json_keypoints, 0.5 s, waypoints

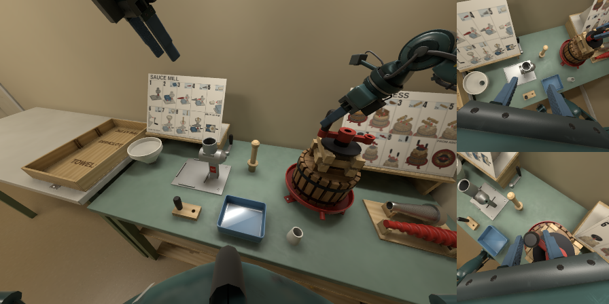R 528 -306 346, 39 28 -88, 58 -81 -1, 40. L 502 136 522, 35 -35 -87, -71 -70 0, 60. Base. Head 0 40. Camera 115 0 563, 77 0 -64, 0 -100 0
{"right": {"points": [481.4, -339.9, 451.1, 510.4, -281.2, 346.1, 545.5, -330.5, 345.7]}, "left": {"points": [460.2, 178.3, 626.3, 473.8, 108.0, 522.0, 531.0, 164.4, 522.4]}, "base": [0.0, 0.0, 0.000], "head": [-0.001, 0.690]}

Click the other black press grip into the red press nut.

{"right": {"points": [461.5, -350.3, 508.4, 490.8, -291.8, 403.4, 525.8, -341.0, 403.1]}, "left": {"points": [460.0, 178.3, 626.4, 473.7, 108.0, 522.1, 530.8, 164.4, 522.4]}, "head": [-0.004, 0.690]}
